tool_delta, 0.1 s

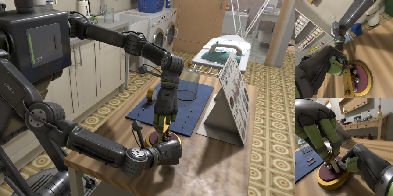R 111 553 683, 10 54 84, 98 -21 2, 0, tips 19 40 124, 16 57 126, 6 44 75, -10 40 66, -21 39 59. L 72 484 695, 2 100 2, 20 -2 98, 3, tips 19 -40 122, 24 -53 125, 6 -62 124, -10 -42 56, -22 -42 51. Base. Camera 596, 3 47 88, 100 -6 0

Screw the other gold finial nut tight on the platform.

R489495504500498501503t478493499i500500500m500500500r500501500l500500500 L499502500500500533497t498497499i499506498m500502499r499498500l501501500 B500500500
